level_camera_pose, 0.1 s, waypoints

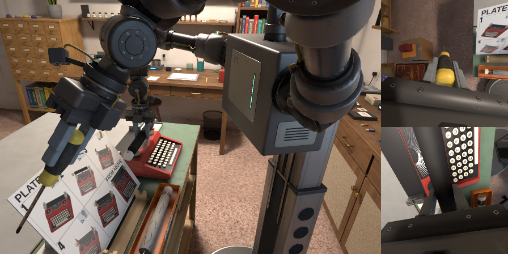R -189 505 949, 0 100 0, 99 0 -15, 35. L -201 226 351, -52 82 -26, 33 47 82, 29. Base. Camera 1472, 1 44 90, 100 -2 0
R453626487500600500599500485035 L450556338448582474533547582029 B500500500

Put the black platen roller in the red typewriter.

R451625500500600499599499485000 L450557338449582475533546583000
